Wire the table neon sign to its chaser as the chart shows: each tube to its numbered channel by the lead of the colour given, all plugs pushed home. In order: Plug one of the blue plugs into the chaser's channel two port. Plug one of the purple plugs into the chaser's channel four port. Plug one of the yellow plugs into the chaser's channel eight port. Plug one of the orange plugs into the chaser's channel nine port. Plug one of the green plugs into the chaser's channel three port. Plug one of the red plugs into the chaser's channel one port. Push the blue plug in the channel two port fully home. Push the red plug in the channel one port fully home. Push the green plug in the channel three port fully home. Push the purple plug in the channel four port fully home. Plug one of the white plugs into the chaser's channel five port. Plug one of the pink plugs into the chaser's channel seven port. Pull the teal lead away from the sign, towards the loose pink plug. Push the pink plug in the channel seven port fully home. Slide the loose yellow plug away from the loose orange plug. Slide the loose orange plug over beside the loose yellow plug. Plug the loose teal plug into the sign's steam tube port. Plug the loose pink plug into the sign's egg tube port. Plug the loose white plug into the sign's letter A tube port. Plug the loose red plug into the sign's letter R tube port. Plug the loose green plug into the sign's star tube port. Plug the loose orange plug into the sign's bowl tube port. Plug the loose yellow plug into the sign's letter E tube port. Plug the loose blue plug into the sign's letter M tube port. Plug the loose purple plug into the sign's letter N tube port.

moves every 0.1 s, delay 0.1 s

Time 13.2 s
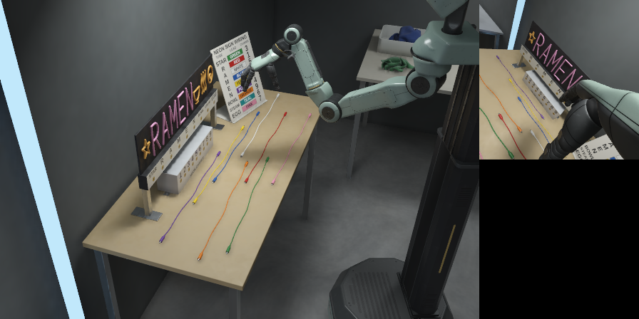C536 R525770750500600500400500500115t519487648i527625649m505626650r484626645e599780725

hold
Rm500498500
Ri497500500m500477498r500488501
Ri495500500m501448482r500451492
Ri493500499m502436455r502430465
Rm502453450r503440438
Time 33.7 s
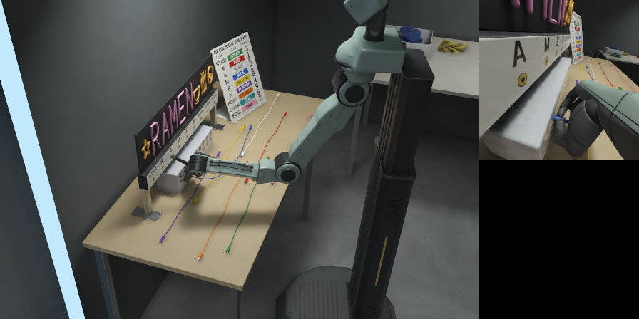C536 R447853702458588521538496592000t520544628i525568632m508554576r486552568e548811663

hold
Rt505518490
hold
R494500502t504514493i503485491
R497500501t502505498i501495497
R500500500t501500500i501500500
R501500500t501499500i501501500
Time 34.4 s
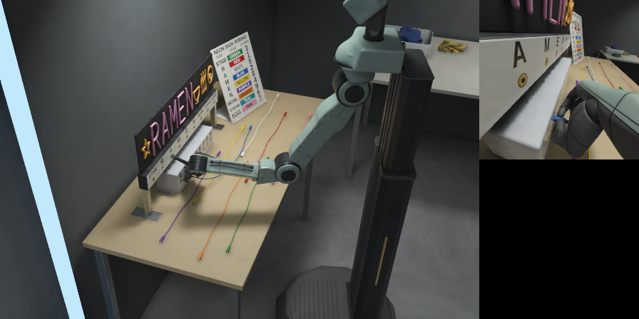C536 R447853702458588521538496592000t520544628i524568632m508554576r486552568e548811663

Rt500499500i500501500
R500501499t500498500i499501500
R500501499t500496500i499503500
Rt501492500i499509499m500499504r500499503
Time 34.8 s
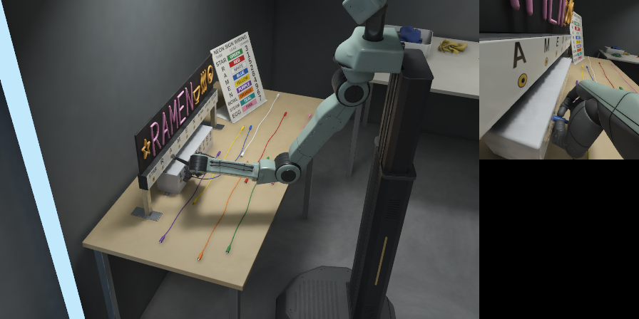C536 R447852702458588521538497592000t520542628i524570632m508554576r486552568e549811663

Rt501495501i499509499m500500507r500499506
Ri499504499m500500507r500499506
Rt501500501m500500507r500499507
Ri500498500m500499506r500499505
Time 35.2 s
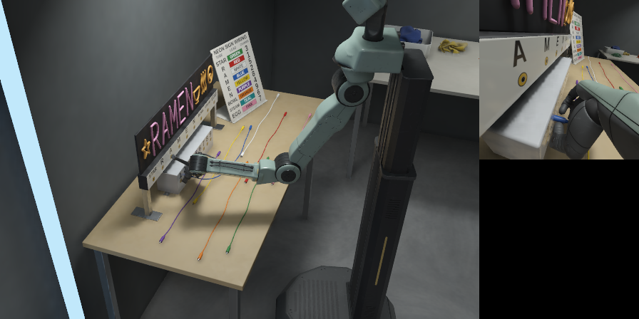C536 R447853702458588521538497592010t521537629i523578631m508553583r486550574e549811663

Rm500499505r501498505
Rt501498500i500502500m500500503
R500498501t500495500i499505500
R500496501t500495500
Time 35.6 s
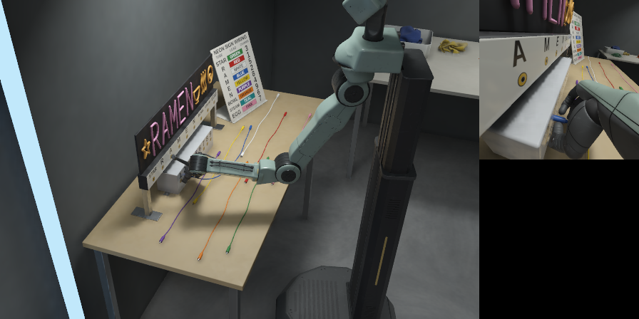C536 R447853702458588521538496592010t522536629i523577631m508552589r487548579e549811663

R501494500
R502491499
R506488499500501500500
R511487500500502500500
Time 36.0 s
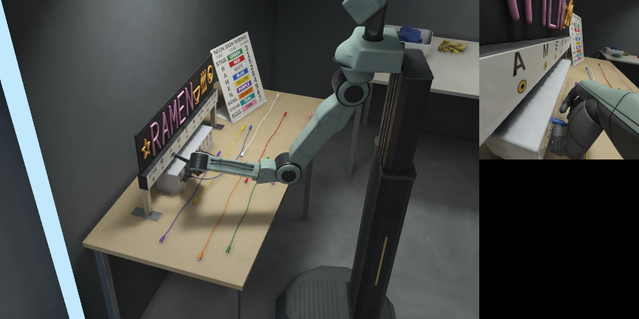C536 R447849702458588521538497592016t522532629i523581631m508553589r487548579e549811663

R516489505500504500500
R520491512500507501500
R521495521500511501500
R520499528500513501500
